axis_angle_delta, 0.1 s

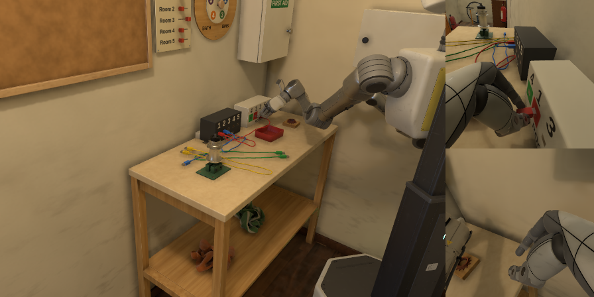R 544 39 992, 37 53 -76, 82 -57 0, 9, tips 16 32 134, 17 69 136, 6 47 80, -11 43 72. L 719 391 878, 41 46 -79, 74 -67 -1, 2, tips 16 -38 134, 17 -62 135, 7 -49 68, -12 -46 60. Base. Camera -927 1028 1511, 87 -23 -43, -24 -97 5

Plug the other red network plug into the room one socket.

right position: 0.0 0.0 0.0; rotation: -0.98 0.21 0.04 0.1; gripper: 0.9; thumb: 0.0 0.0 0.0; index: 0.0 -0.1 0.0; middle: 0.0 0.0 0.0; ring: 0.0 0.0 -0.1
left position: 0.6 0.6 0.0; rotation: 0.39 -0.86 -0.32 0.1; gripper: 0.0; thumb: 0.4 -3.0 -1.3; index: 0.6 3.0 -1.5; middle: 0.0 0.0 0.0; ring: 0.0 0.0 0.0
base: 0.0 0.0 0.0
